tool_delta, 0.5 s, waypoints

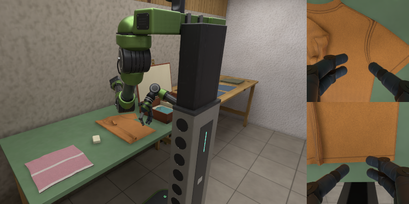R -43 577 1134, -6 100 -6, 68 9 73, 27, tips 0 -23 146, 12 22 147, -12 21 147. L -239 573 1370, -6 100 -7, 68 10 72, 34, tips 0 26 146, 12 -25 147, -12 -25 147. Base. Camera 665, 1 35 94, 100 -2 0

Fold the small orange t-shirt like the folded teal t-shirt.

R498556526490501500499t500500500i500500500m500500500 L506594522489501499501t500499500i500501500m500501500 B500500500
